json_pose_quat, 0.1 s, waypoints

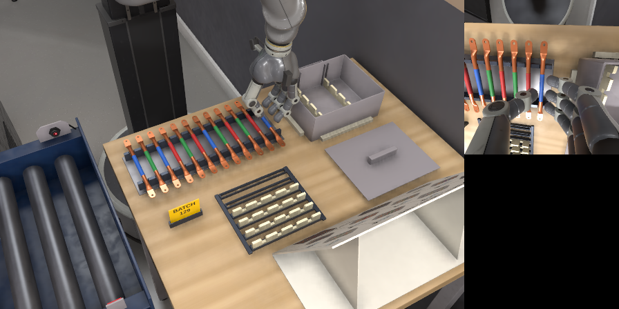R 499 124 903, -1 -10 -99, 2 99 -10, 13, tips 0 -19 176, 30 17 178, 0 17 178, -30 17 179. Base. Camera 1222 -352 1714, -58 30 -75, 47 88 -1
{"arm": {"position": [0.499, 0.124, 0.903], "rotation": [0.002, -0.011, -0.999, 0.052], "gripper": 0.013, "thumb": [0.000, -0.019, 0.176], "index": [0.030, 0.017, 0.178], "middle": [0.000, 0.017, 0.178], "ring": [-0.030, 0.017, 0.179]}, "base": [0.000, 0.000, 0.000]}

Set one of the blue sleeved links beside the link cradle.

{"arm": {"position": [0.497, 0.123, 0.888], "rotation": [0.002, -0.011, -0.999, 0.050], "gripper": 0.014, "ring": [-0.030, 0.016, 0.179]}, "base": [0.001, 0.000, 0.000]}
